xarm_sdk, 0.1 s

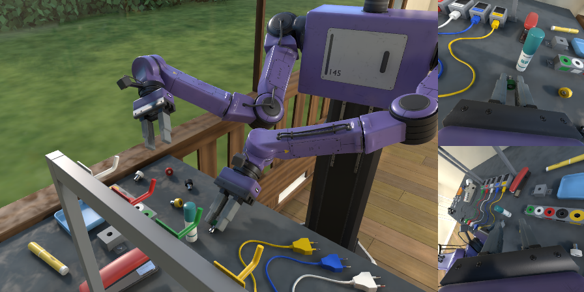R 589 -351 163, 60 56 -57, 32 -82 -47, 36. L 626 -169 22, 81 -14 -57, -17 -99 0, 21. Camera 1092 118 548, -74 -44 -51, -51 86 -1
right.set_servo_cartesian([588.9, -351.3, 162.9, -140.7, -42.7, -7.6])
right.set_gripper_position(328)
left.set_servo_cartesian([626.4, -169.4, 21.7, -179.9, -55.2, -9.8])
left.set_gripper_position(190)

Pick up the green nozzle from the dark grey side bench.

right.set_servo_cartesian([588.9, -350.9, 163.1, -140.7, -42.7, -7.6])
left.set_servo_cartesian([590.0, -157.0, 21.5, -179.9, -55.2, -13.8])
left.set_gripper_position(140)
